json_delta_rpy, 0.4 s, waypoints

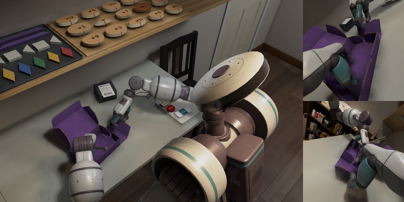R 643 -66 858, -2 24 -97, -11 96 24, 27, tips 25 26 131, 24 93 136, 8 54 93. L 621 154 823, 2 1 -100, -76 64 -1, 42, tips 21 -14 153, 22 -99 155, 9 -54 91. Base. Camera -150 662 2087, 45 -56 -69, -74 -67 7

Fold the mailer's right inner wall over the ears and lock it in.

{"right": {"position": {"x": 2.1, "y": -5.1, "z": 1.2}, "rotation": {"roll": -0.5, "pitch": 0.4, "yaw": 0.0}, "thumb": {"thumb_x": -1.1, "thumb_y": -0.9, "thumb_z": 2.1}, "index": {"index_x": 0.0, "index_y": 0.1, "index_z": -0.1}, "middle": {"middle_x": 0.8, "middle_y": 0.0, "middle_z": -0.4}}, "left": {"position": {"x": -0.6, "y": 1.1, "z": -19.5}, "rotation": {"roll": 0.0, "pitch": 0.2, "yaw": 0.0}, "grip": 0.41, "thumb": {"thumb_x": 0.8, "thumb_y": 3.1, "thumb_z": 0.6}, "index": {"index_x": -0.3, "index_y": -6.5, "index_z": 0.4}, "middle": {"middle_x": 0.0, "middle_y": 0.0, "middle_z": -0.7}}, "base": {"forward": 0.0, "left": -0.1, "turn_left": 0.0}}
